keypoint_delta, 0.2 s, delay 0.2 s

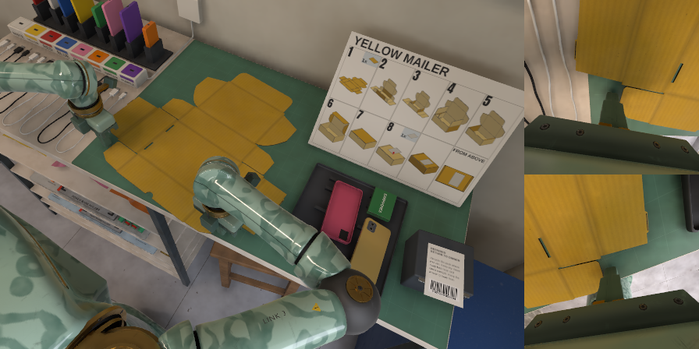R -41 734 316, 1 100 0, 80 -1 -60, 0. L -359 732 553, -1 100 0, 80 0 -60, 0. Base. Camera 747, 6 84 54, 100 -7 0

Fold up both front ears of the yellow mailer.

R499504500500500501500500501 L501505499501500499501500499 B500500500
